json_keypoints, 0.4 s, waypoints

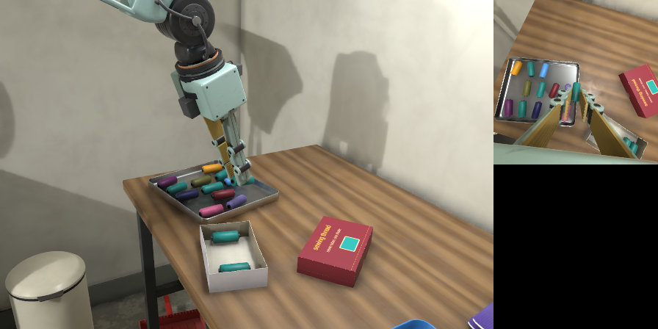R 1138 102 106, 34 7 -94, 16 -99 -1, 21. Base. Camera 747 -680 484, 43 82 -38, 89 -46 1
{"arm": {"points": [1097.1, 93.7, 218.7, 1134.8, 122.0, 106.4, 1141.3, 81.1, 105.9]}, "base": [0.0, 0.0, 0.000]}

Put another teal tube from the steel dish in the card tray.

{"arm": {"points": [1052.8, -8.2, 232.4, 1068.5, 7.6, 112.9, 1058.0, -29.6, 112.8]}, "base": [0.1, 0.0, 0.000]}
